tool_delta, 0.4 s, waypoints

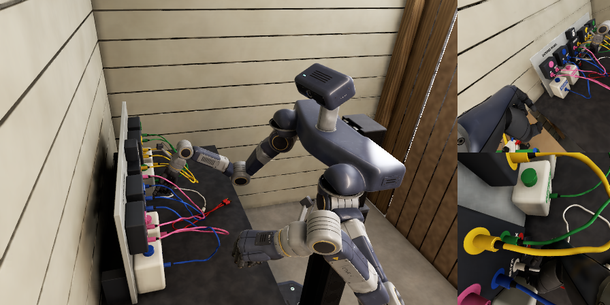R -301 871 1115, -47 52 -71, -17 74 65, 8, tips 15 31 124, 16 63 125, 7 43 74, -10 40 66, -22 40 59. L 59 628 553, -17 96 22, 95 22 -20, 12, tips 15 -28 124, 16 -66 125, 6 -44 75, -10 -40 66, -21 -39 59. Base. Camera 1014, 1 51 86, 100 -2 0

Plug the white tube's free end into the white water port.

R373518428476486464501t500500500i500500500m500500500r500500499l500500499 L500500500500500500499t500500500i500500500m500500500r500500499l501500499 B500500500
